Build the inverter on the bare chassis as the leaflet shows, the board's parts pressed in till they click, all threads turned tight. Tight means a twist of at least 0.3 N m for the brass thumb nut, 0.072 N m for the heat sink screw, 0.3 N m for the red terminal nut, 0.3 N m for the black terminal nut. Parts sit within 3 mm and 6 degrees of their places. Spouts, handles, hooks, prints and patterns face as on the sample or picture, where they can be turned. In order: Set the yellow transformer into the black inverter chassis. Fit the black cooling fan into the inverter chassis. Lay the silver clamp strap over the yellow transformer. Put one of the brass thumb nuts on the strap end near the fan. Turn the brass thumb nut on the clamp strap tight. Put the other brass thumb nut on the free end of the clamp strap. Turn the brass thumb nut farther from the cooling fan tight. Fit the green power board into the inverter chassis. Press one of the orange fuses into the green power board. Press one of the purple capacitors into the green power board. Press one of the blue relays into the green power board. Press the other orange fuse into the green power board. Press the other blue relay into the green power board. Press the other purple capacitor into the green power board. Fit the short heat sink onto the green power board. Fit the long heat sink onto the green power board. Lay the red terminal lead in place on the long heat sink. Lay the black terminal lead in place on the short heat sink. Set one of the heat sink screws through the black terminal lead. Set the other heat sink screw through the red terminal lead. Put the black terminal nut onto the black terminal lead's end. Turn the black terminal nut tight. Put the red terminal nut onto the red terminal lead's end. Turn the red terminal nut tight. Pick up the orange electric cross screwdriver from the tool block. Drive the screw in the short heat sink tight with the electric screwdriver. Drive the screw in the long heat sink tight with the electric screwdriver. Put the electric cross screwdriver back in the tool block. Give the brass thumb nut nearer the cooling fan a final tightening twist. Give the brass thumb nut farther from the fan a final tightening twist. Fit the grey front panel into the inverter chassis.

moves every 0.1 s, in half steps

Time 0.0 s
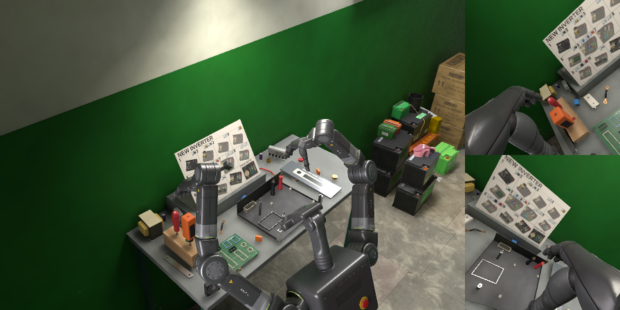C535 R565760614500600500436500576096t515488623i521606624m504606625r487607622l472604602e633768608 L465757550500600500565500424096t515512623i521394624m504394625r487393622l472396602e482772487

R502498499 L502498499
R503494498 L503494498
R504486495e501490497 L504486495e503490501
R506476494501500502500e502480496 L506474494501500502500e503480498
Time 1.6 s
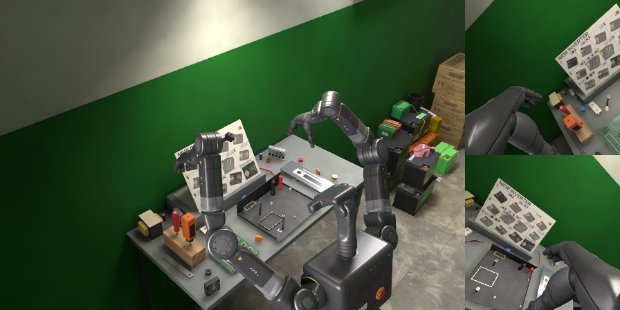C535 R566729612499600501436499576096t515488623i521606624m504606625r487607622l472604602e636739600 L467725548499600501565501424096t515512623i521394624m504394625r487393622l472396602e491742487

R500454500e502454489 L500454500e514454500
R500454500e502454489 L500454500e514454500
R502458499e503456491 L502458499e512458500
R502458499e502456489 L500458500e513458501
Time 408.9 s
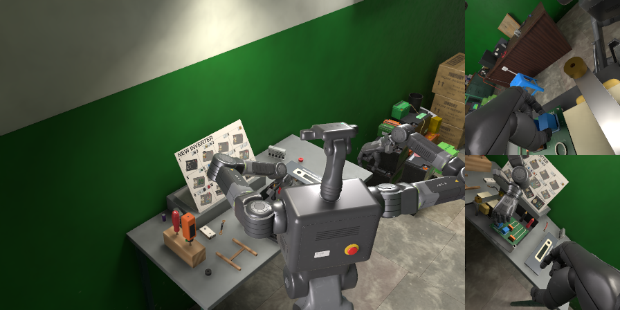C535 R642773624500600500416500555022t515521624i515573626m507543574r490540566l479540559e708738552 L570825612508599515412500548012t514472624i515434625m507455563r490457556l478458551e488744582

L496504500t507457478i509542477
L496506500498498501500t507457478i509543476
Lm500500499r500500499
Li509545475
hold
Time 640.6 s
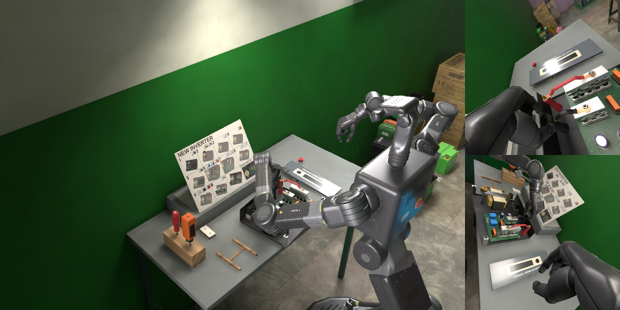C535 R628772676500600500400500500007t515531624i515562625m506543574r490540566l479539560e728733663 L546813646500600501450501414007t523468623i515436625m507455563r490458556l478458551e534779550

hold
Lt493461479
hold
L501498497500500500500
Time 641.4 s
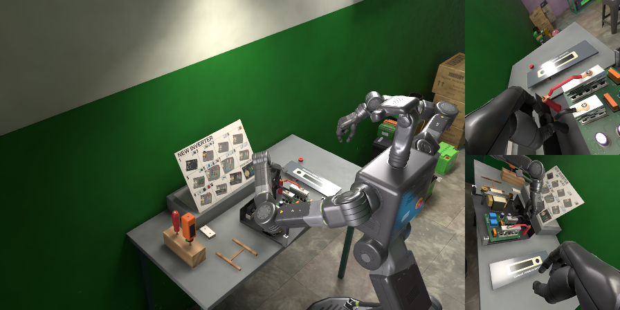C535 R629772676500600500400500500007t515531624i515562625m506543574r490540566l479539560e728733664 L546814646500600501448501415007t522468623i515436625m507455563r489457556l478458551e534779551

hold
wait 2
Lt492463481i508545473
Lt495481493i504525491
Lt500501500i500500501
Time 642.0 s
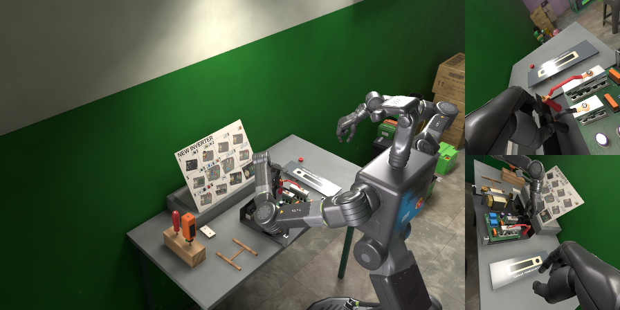C535 R629772675500600500400500500007t515531624i515562625m506543574r490540566l479539560e728733664 L546814646500600501449501414007t522468623i515436625m507455563r489457556l478458551e534779551

Li500499500
Lt499501500i500498500
Lt498501499i500498499
Lt499502500i500497500
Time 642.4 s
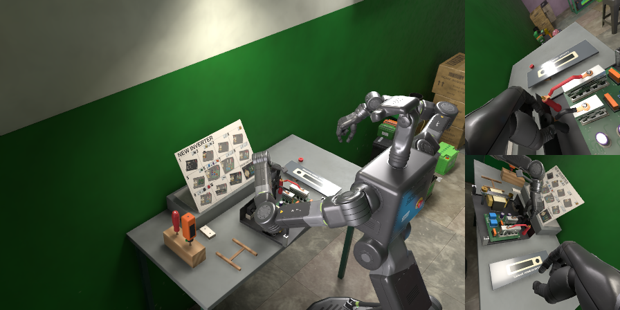C535 R629772676500600500400500500007t515531624i515562625m506543574r490540566l479539560e728733664 L546813646500600501448501415011t523471624i515433626m507455563r489457556l478458551e534779551

Lt496507500i501494499m500501505r500500503l500500502
Lt494506501i500496500m500501506r500503506l501502505
Li500499500m500500506r500501504l501503506
Lt497501500m500500506r500502506l501501503
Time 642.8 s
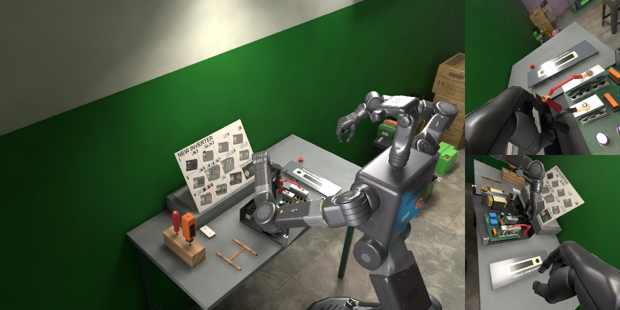C535 R628772676500600500400500500007t515531624i515562625m506543574r490540566l479539560e728733664 L546814646500600501448501415019t518477624i515428625m507457568r490459560l478459554e534779551

Lt498499500m500500505r500501505l500500502
Li500501500m500501503r501501503l500500502
Lm500500502r500500502
Lr500500501
Lt500501500i500501500l501501502
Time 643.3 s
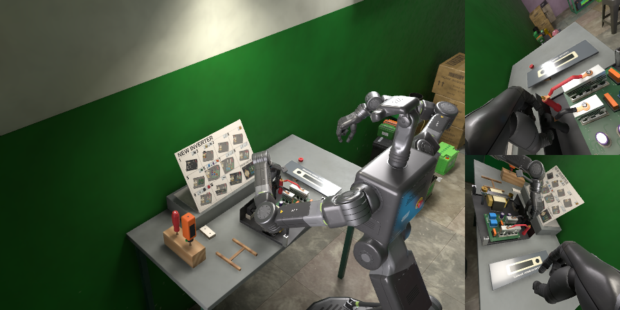C535 R628772676500600500400500500007t515531624i515562625m506543574r490540566l479539560e728733664 L546814646500600501448501415018t515476624i515429626m507457574r490460566l478460558e534779551

L502498496t500500501l501500501
L505496497498502501500l501500501
L505496497498496501500t500499500
L503496498500486500500
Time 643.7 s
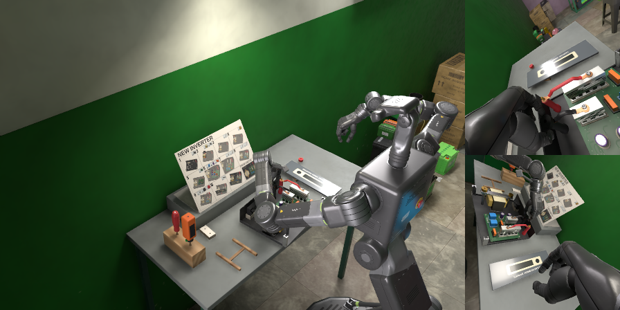C535 R628772676500600500400500500007t515531624i515562625m506543574r490540566l479539560e728733664 L547813646500600500450500414018t515476625i515430626m507457574r490460566l479461560e534778551

L502500496500462500500
L500500496500432500500
L500498496500414500500
L501498497502410499500
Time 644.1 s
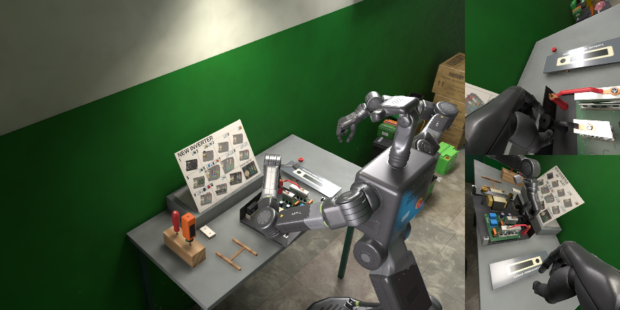C535 R628772675500600500400500500007t515531624i515562625m506543574r490540566l479539560e728733664 L546814646500600499490499401018t515476624i515430626m507457574r490460566l479461560e534782547

L502496499502420499500
L502496499500440500500
L500498500500462500500
hold
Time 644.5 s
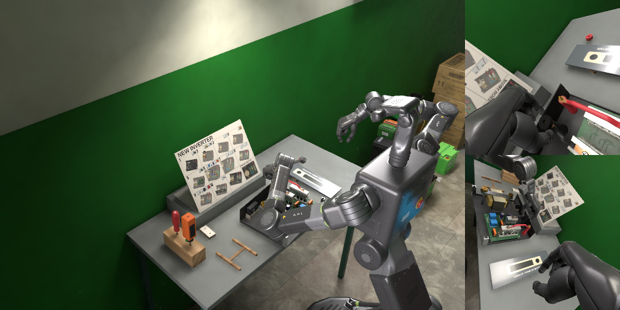C535 R629772676500600500400500500007t515531624i515562625m506543574r490540566l479539560e728733664 L547813646500600500536500407018t515476624i515430626m507457574r490460566l479461560e538786548

hold
L500498496500500500500i500501500
Lt500495500i500506500
hold
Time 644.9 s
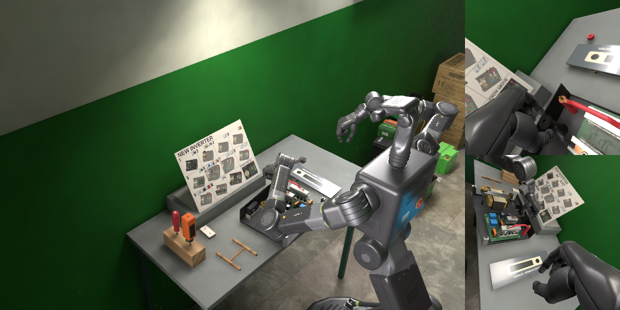C535 R628772675500600500400500500007t515531624i515562625m506543574r490540566l479539560e728733664 L547813646500600500537500407014t515474624i515433626m507457574r490460566l479461560e538786549

L499498498i500506500
Li500501500
Lt501482495i503519494m500500499r500500499l500500499
Lt503466486i506534484m500500497r500500497l500500497
Lt505456477i509543475
Lm500500497r500500497l501500497
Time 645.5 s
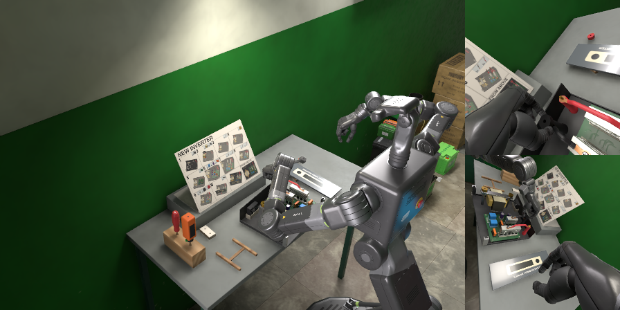C535 R628772675500600500400500500007t515531624i515562625m506543574r490540566l479539560e728733664 L547813646500600500537500407008t517470624i515436625m507457571r490460563l479461557e538786549

Lt504457477i509543475m500500497r500500497l501499498
Lm500500497l501499498
Lm500500497r500500497l500500498
hold
Lm500500497r500499497l500500498
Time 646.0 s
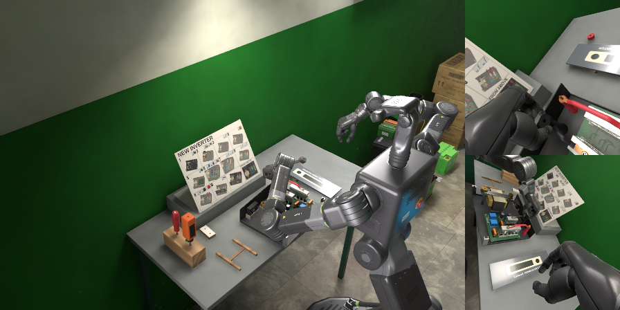C535 R629772675500600500400500500007t515531624i515562625m506543574r490540566l479539560e728733664 L547813646500600500537500407008t517469624i515436625m507456567r490460560l479460554e538786548

L500496500500512500500
L500496500500528500500m500500497r500499498l500499498
L500496500500538500500
L502498499500542500500t502458477i510544474m500499498r500499499
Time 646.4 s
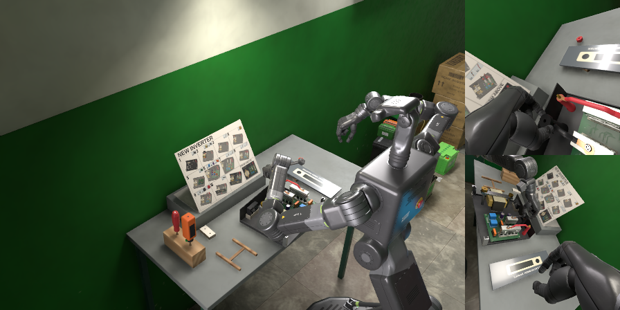C535 R628772675500600500400500500007t515531624i515562625m506543574r490540566l479539560e728733664 L546813646500600500521500402008t520469624i515436625m507456564r490459557l478459552e536784547

L502496499502534499500
L504496500502518499500
Lt496459478r499499499l500499499
hold
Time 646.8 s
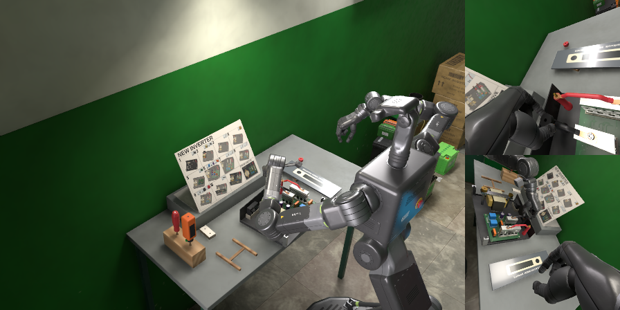C535 R628772675500600500400500500007t515531624i515562625m506543574r490540566l479539560e728733664 L546813646500600500507500400008t523469624i515436625m507455563r490458556l478458551e535783546

hold
L504496500500514500500t494459478i509544473r500499499
L504496500500530500500
L504496500502532499500
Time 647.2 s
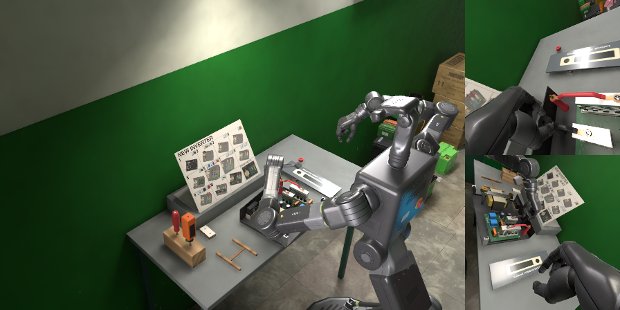C535 R628772676500600500400500500007t515531624i515562625m506543574r490540566l479539560e728733664 L547813646500600500497500400006t522468623i516437625m507455563r490457556l478458551e535782547

hold
hold
hold
L496500498500500500500t495462479i508542475
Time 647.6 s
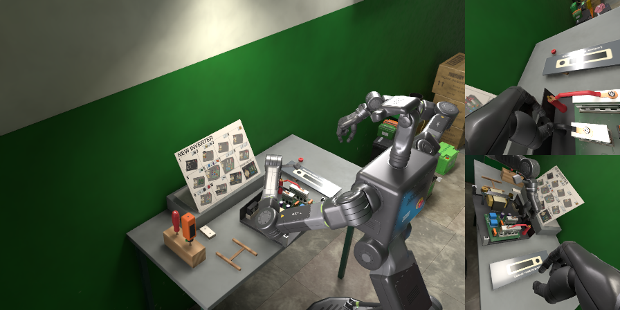C535 R629772675500600500400500500007t515531624i515562625m506543574r490540566l479539560e728733664 L548813646500600501489501401004t521466623i516438624m507455563r490457556l478458551e534782546

hold
hold
hold
Lt507462479i506530480
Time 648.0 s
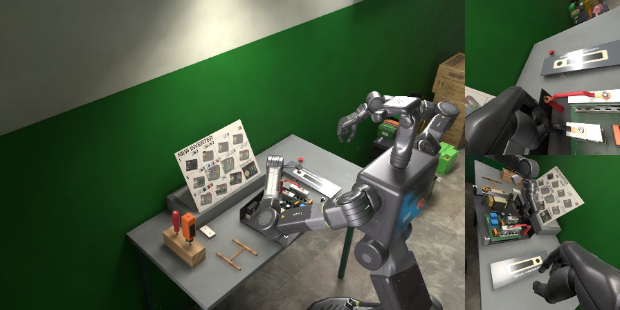C535 R629772675500600500400500500007t515531624i515562625m506543574r490540566l479539560e728733664 L550814645501600500489500401000t514462622i519457618m507455563r490457556l478458551e535783546

Lt507462479i505522485
L482496509t507464479i505522484
hold
Lt503482492i502506496m500501505r500501504l500500503
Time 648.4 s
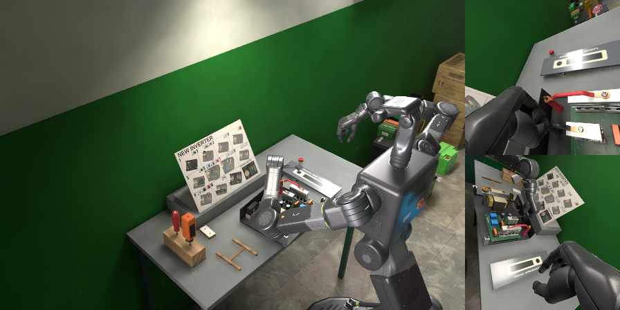C535 R629772675500600500400500500007t515531624i515562625m506543574r490540566l479539560e728733664 L550814645501600500489500401000t514461622i519457619m507456563r490457556l478458551e535782546

Lt500504501i499487505m500502507l500501503
Lt500509502i499481506m500501504r500501503l501502506
Lt500510501i499480505m499500504r500500502l501502503
Lt499508500i498480505r500500502l501501503
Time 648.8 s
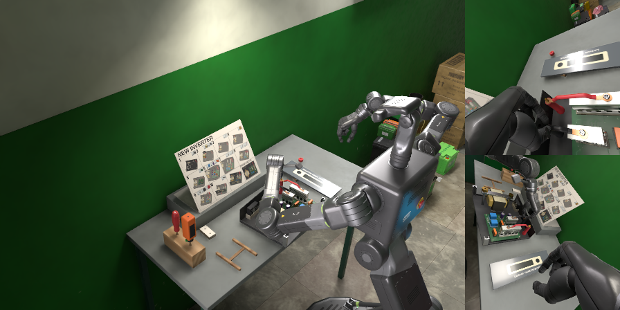C535 R629772675500600500400500500007t515531624i515562625m506543574r490540566l479539560e728733664 L550813646501600501489501401000t514469623i519453620m507457569r490458560l478460556e535782547

Lt500506500i498481505m500500503
Lt500508501i497474506m500500503r500500502l500500502
Li497471506r500500502l500500502
Li496481502m500499502r500500502
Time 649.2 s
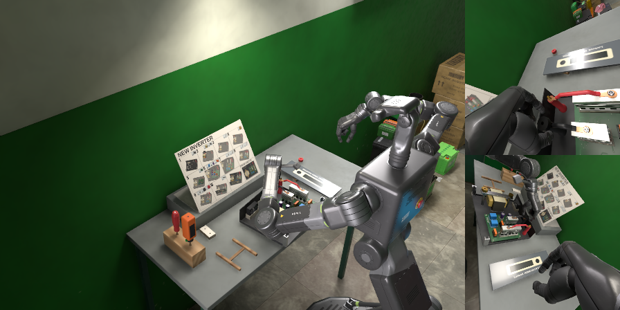C535 R628772675500600500400500500007t515531624i515562625m506543574r490540566l479539560e728733664 L547813646500600501490501401023t514478624i516424626m506457573r490458563l478460558e534782546

Lt501501501i499499500r500500502
L502498496i500507499l501500501
Lt501499500i501508499r500500502
Lr500501501l500501501
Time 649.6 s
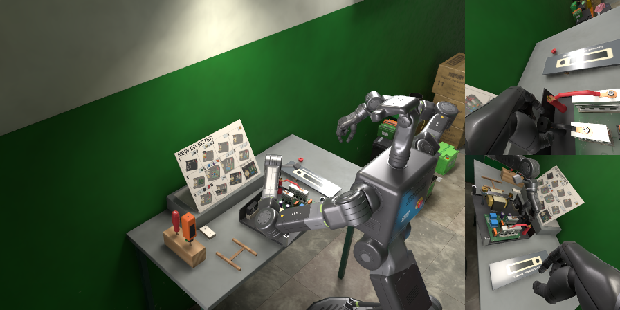C535 R629772676500600500400500500007t515531624i515562625m506543574r490540566l479539560e728733664 L548813646500600501490501401021t515478624i515428625m506456574r490458565l479460559e534782546

Li500502500r500501501
Lt500499500r500501501
L496498498i500502500
L493498497t501490498i501510498m500500499r500500499l501499498
L492496498t500498500i500503500m500500501r500500501l501500500
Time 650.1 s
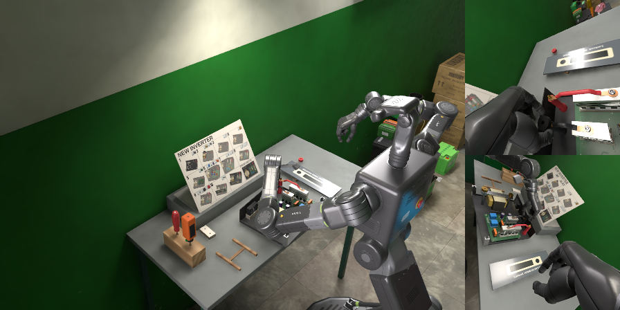C535 R628772676500600500400500500007t515531624i515562625m506543574r490540566l479539560e728733664 L547814646500600501490501401013t515473624i516434625m506456573r490460565l479461559e534782546

L493496497500502500500t500501500i499499500
L496498498500504500500i499496501r500500501
L496498498500506500500
L499498498
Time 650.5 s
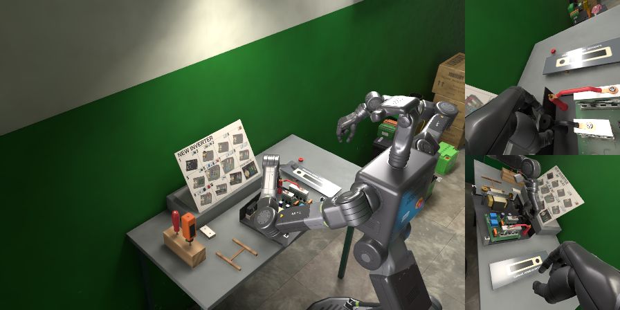C535 R628772676500600500400500500007t515531624i515562625m506543574r490540566l479539560e728733664 L546813646500600500486500401018t515476624i515430626m506456575r490460566l479461560e534781546

hold
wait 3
L502498499
hold
hold
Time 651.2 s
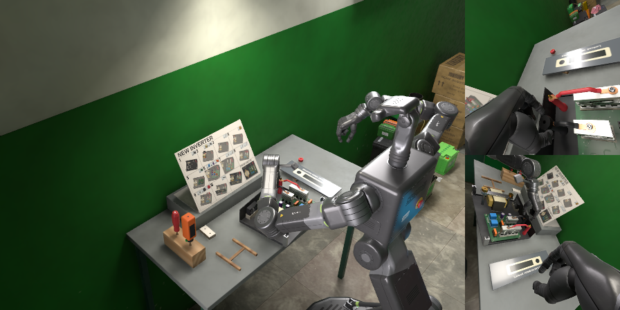C535 R628772676500600500400500500007t515531624i515562625m506543574r490540566l479539560e728733664 L546813646500600500486500401018t515476624i515430626m506456575r490460566l479461560e534781547

hold
Lt500496501i500506500
hold
Lt500495500i500507500
Lt500494500i501507500
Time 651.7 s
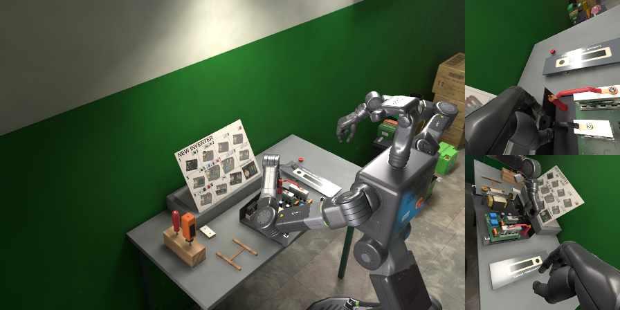C535 R628772676500600500400500500007t515531624i515562625m506543574r490540566l479539560e728733664 L546813646500600500486500401012t515473625i515435626m506456575r490460566l479461560e534781547

Lt500492498i501508498m500500499
Lt502475491i504524490m500500497r500500497l500500498
Lt505460480i508538478
Lt506455476i509542474m500500497r500500497l501500497
Lt506455476i509542474m500500497r500500497l501499497
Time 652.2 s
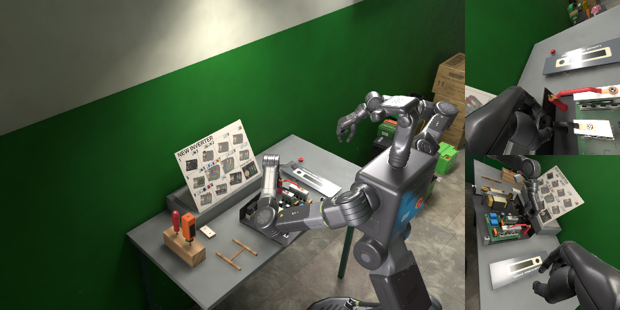C535 R628772676500600500400500500007t515531624i515562625m506543574r490540566l479539560e728733664 L546814646500600500486500401009t515471624i515438625m507456572r490460564l479461558e534781547

Lm500500497r500500497
Li509543474m500500497r500500497l500500498
Lm500500497r500500497l500500498
hold
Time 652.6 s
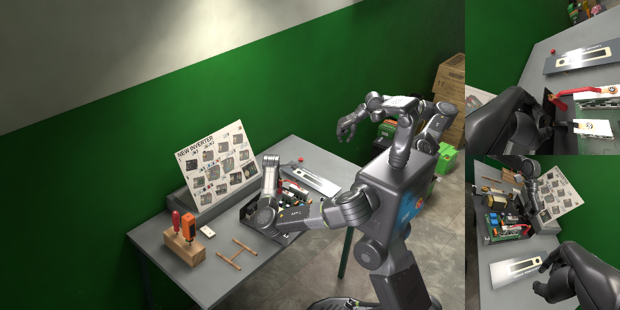C535 R628772675500600500400500500007t515531624i515562625m506543574r490540566l479539560e728733664 L546814646500600500486500401008t515470624i516437625m507456568r490460560l479461555e534781547

L501496497500508500500m500500497r500499497l500499498
L501496497500526500500
L500496500500538500500i510544473m500500497l500499498
L502496499500542500500
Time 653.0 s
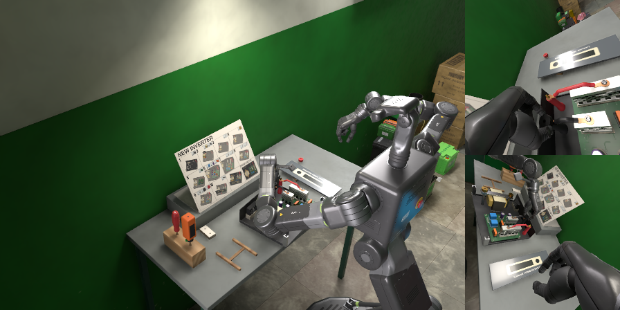C535 R628772676500600500400500500007t515531624i515562625m506543574r490540566l479539560e728733664 L546814646500600500471500404008t518469624i515437625m507456565r490459557l479460552e534780548

L503496498500534500500m500499498r499499499l500499499
L503496498500520500500t501458477l500499499
hold
Lt498458477r500499499
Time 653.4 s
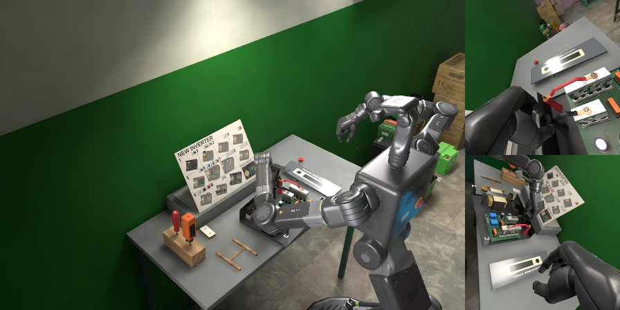C535 R628772676500600500400500500007t515531624i515562625m506543574r490540566l479539560e728733664 L546814646500600500456500410008t521469624i515436625m507455563r490458556l478458551e534779550

hold
L505496497500512500500
L505496497500536500500
L505496497500542500500t497459478i510545472r500499500
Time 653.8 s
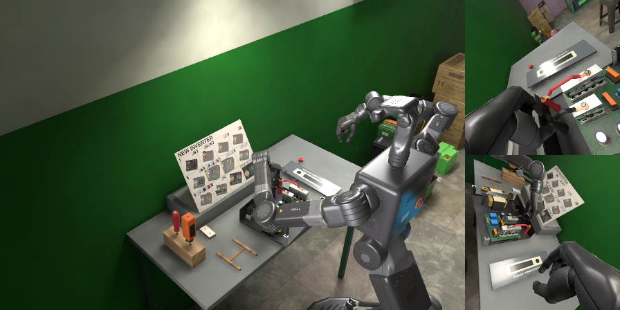C535 R628772676500600500400500500007t515531624i515562625m506543574r490540566l479539560e728733663 L545814646499600501443500418007t523468624i515436625m507455563r490457556l478458551e534778551

L506496498500526500500
L507496496499510498500t493460478
L507496496
Lt491459478
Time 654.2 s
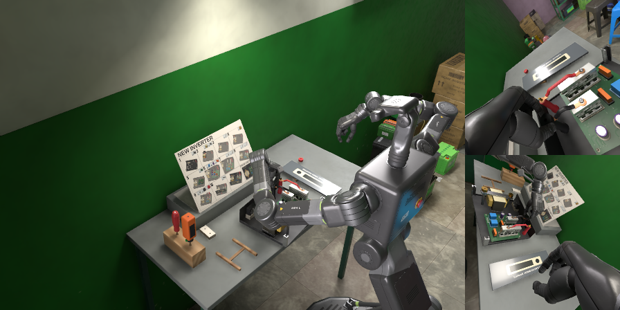C535 R628772676500600500400500500007t515531624i515562625m506543574r490540566l479539560e728733663 L545814647500600501438500422007t524468624i515436625m507455563r490457556l478458551e534777553

hold
L507496496500506500500
L507496496500514500500t490459478i509546472
L507496496499518498500
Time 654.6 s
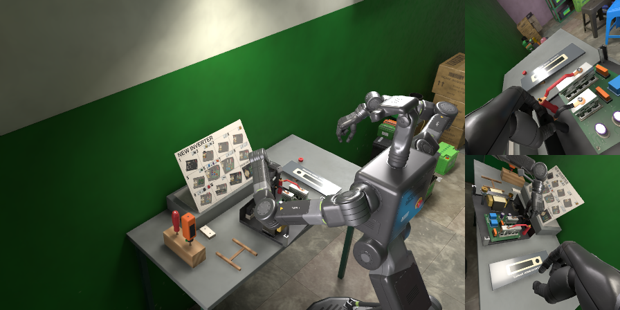C535 R628772676500600500400500500007t515531624i515562625m506543574r490540566l479539560e728733663 L545814646499600501434500425007t524468624i515436625m507455563r490457556l478458551e534777554

Lt489460478
hold
hold
L501498497500500500500
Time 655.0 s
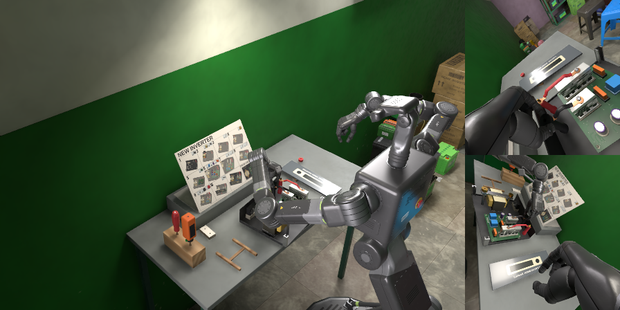C535 R628772676500600500400500500007t515531624i515562625m506543574r490540566l479539560e728733663 L546814646500600501432500427008t522468624i515435625m507455563r490457556l478458551e535776555

Lt489460478i509547471
Li509548469
hold
L499498498500500500500
hold
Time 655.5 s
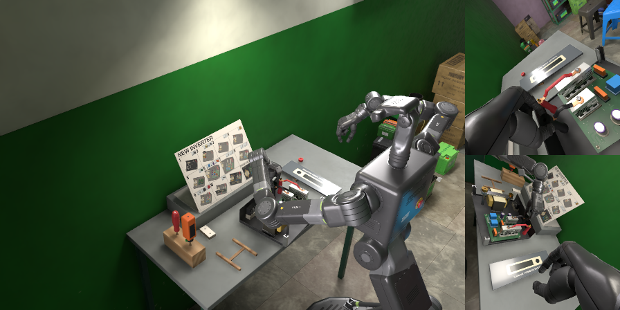C535 R629772676500600500400500500007t515531624i515562625m506543574r490540566l479539560e728733664 L545814646500600501433500426008t522467624i515435625m507455563r490457556l478458551e535776554

hold
hold
Lt494468485i507539480
Lt496489497i503515496
Lt500501500i500499500
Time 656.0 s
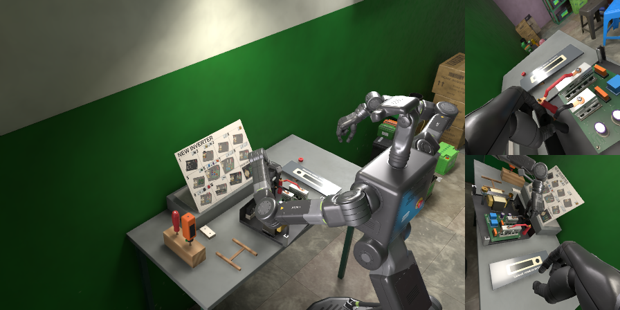C535 R629772676500600500400500500007t515531624i515562625m506543574r490540566l479539560e728733664 L546814646500600501433500426009t523469624i515435625m507455563r490457556l478458551e535776554

Lt499501500i500498500
Lt498501500i500498500
Lt498501500i500498500
Lt497506500i500495500m500501502r500501501l500501501
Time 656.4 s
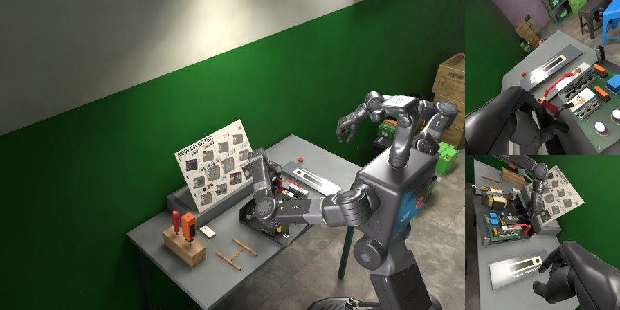C535 R628772676500600500400500500007t515531624i515562625m506543574r490540566l479539560e728733664 L545814646500600501433500426013t522471624i515432625m507455563r490457556l478458551e535776555

Lt494508500i500494500m500501505r500500503
L501498497t494506500i500497500m500502507r500501504l501502505
Lt496502500i500501500m500501507r500503505l501501504
Lm499500506r500502506l501502504
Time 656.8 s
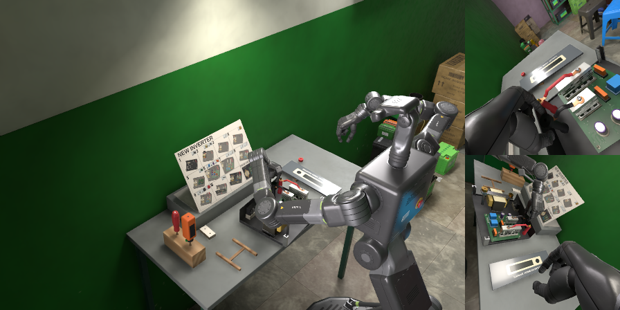C535 R628772676500600500400500500007t515531624i515562625m506543574r490540566l479539560e728733664 L545814646500600501433500426020t516478624i515428625m507457570r490458560l479460555e535776555

Lt499499500i500502500l500500504
Lr500499503l500500504
Lm500500501r500500502l500500502
Lm500500501
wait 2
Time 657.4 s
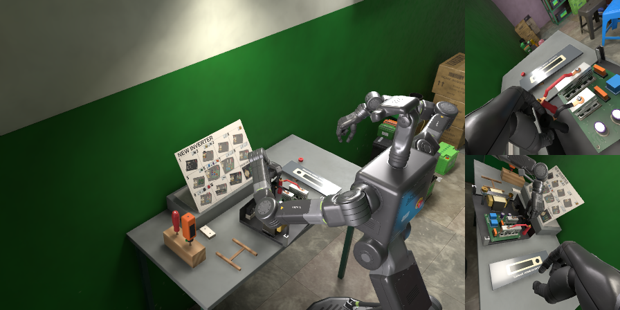C535 R628772676500600500400500500007t515531624i515562625m506543574r490540566l479539560e728733664 L545814646500600501433500426019t515477624i515429625m506457574r490460566l478461559e535776555

R494514513500498500500t500494500i500506500 L501472497500502500500
R488534534500496500500t500488500i500512500 L499448491500498500500
R482552550500496500500 L492436465501488502500
R478562559500494500500 L480440432500482500500
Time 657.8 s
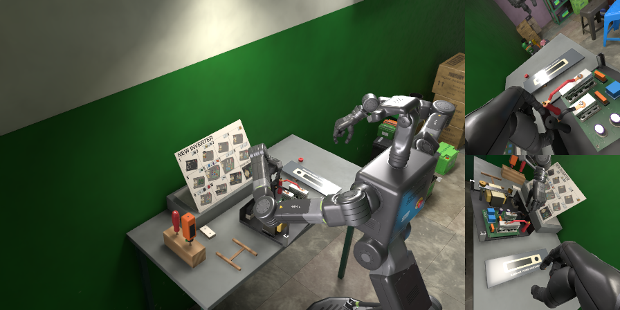C535 R627778681500600499400500498018t515523625i515570625m506544574r490540566l479539560e725732666 L545807645500600501434500425019t515477624i515429625m506457574r490460566l478461559e532774552

R476566563503494501500 L472446409502476499500
R477568565503494501500 L470454398501474497500
R477568565501492502500 L472458397499474498500
R478568566500492500500e440500529 L472458397497472499500
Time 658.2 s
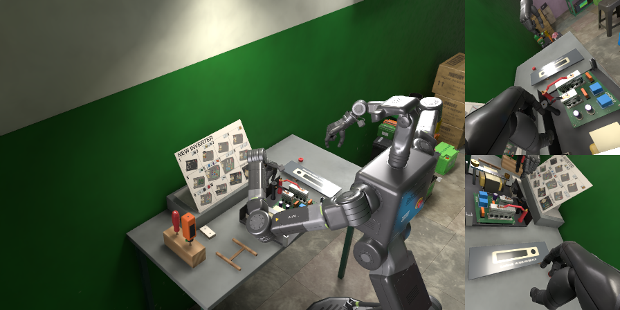C535 R622793695501600500400501493025t515519624i515574625m506544574r490540566l479539560e715731672 L539796626500600501448501414019t515477624i515429625m506457574r490460566l478461559e525773531

R478570569500494500500e433506529 L472456397497472499500
R477568567503494501500 L470456398499472498500e490470395
R478570566503494501500 L470458398499472498500
R477566567503494501500 L469454396500472500500
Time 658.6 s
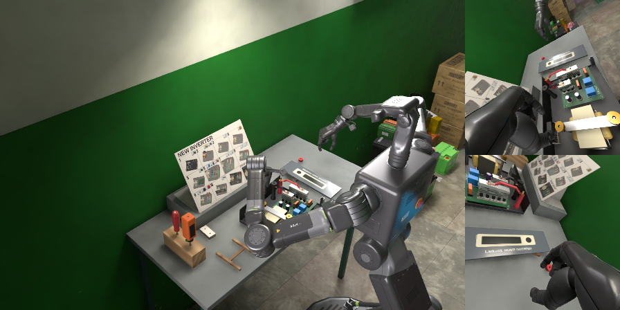C535 R616810712501600499401500488025t515519624i515574625m506544574r490540566l479539560e699735678 L532785602499600501470501405019t515477624i515429625m506457574r490460566l478461559e523767508

R481566562501494502500 L472458397499474498500
R482558557501494502500 L470456398499474498500
R485544543503494501500 L472460404500474500500
R491528530 L476464411500476500500
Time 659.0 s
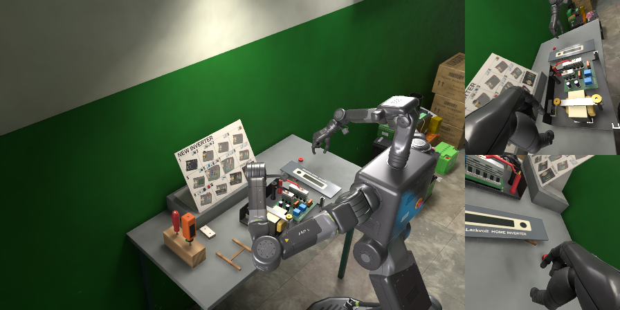C535 R612822723500600499401500484025t515519624i515574625m506544574r490540566l479539560e684746680 L526778583500600501487501401019t515477624i515429625m506457574r490460566l478461559e527756484

R498512515 L482470428499482498500
R500502504 L486478449499488498500
R500500500500500500500 L494490475498494501500
hold
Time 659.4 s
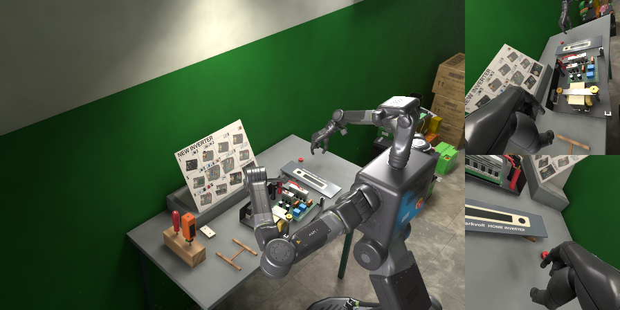C535 R611825726500600500402500483025t515519624i515574625m506544574r490540566l479539560e681748680 L522772569500600501500501400019t515477624i515429625m506457574r490460566l478461559e533745472

L500500500
hold
hold
hold
